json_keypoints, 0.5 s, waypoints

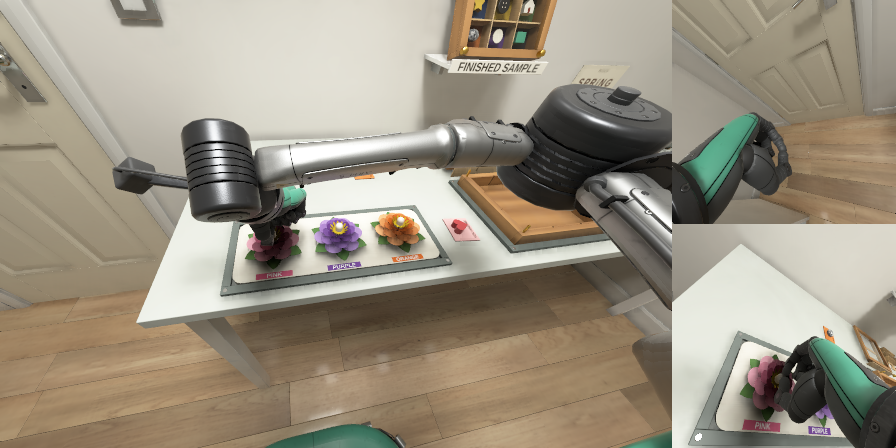R 481 26 866, 2 0 -100, 97 -26 2, 0, tips 18 38 104, 19 55 106, 6 44 74, -10 40 66, -21 39 59. L 397 699 973, 1 -1 -100, -86 -51 -1, 0, tips 17 -42 106, 19 -54 108, 7 -43 69, -10 -41 61, -21 -40 55. Base. Head -11 30. Camera 208 -17 1164, 68 -16 -72, -18 -98 5
{"right": {"points": [478.5, 25.4, 986.2, 471.0, 28.4, 866.1, 490.3, 23.2, 866.4], "thumb": [17.6, 37.7, 104.0], "index": [19.1, 55.5, 106.0], "middle": [6.5, 43.5, 74.4], "ring": [-9.9, 40.1, 65.9], "little": [-21.0, 39.2, 59.3]}, "left": {"points": [395.5, 700.1, 1093.1, 388.7, 693.6, 973.0, 405.9, 703.8, 973.1], "thumb": [17.2, -42.5, 105.9], "index": [18.8, -54.2, 107.6], "middle": [6.5, -43.4, 68.5], "ring": [-9.9, -41.0, 61.1], "little": [-21.3, -40.2, 55.4]}, "base": [0.0, 0.0, 0.000], "head": [-0.191, 0.523]}

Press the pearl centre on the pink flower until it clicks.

{"right": {"points": [481.0, 26.5, 994.0, 471.5, 28.2, 873.9, 490.9, 23.0, 874.0], "thumb": [17.6, 38.9, 104.9], "index": [19.1, 52.9, 106.0], "middle": [6.5, 43.5, 71.9], "ring": [-9.9, 40.6, 62.6], "little": [-21.1, 39.2, 56.8]}, "left": {"points": [398.5, 700.5, 1092.4, 391.4, 693.9, 972.3, 408.6, 704.1, 972.4], "thumb": [17.6, -45.0, 104.6], "index": [19.3, -53.0, 106.9], "middle": [6.5, -43.4, 68.9], "ring": [-10.0, -41.2, 61.2], "little": [-21.0, -39.7, 55.8]}, "base": [0.0, 0.2, 0.000]}
